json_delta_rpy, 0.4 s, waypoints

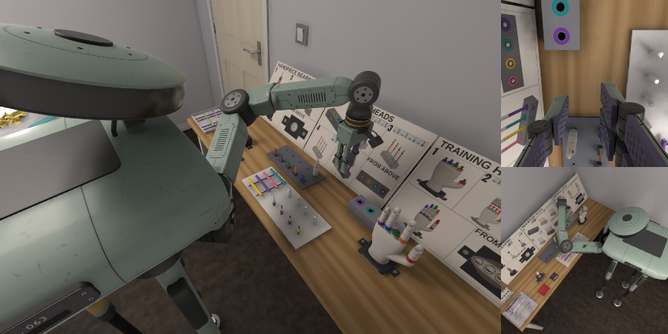R 679 -63 196, 0 0 -100, -99 11 0, 30. Base. Camera 123 -383 723, 40 63 -67, 81 -58 -7

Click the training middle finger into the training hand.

{"arm": {"position": {"x": 42.2, "y": 146.9, "z": -68.9}, "rotation": {"roll": -0.1, "pitch": 0.1, "yaw": -0.6}}}
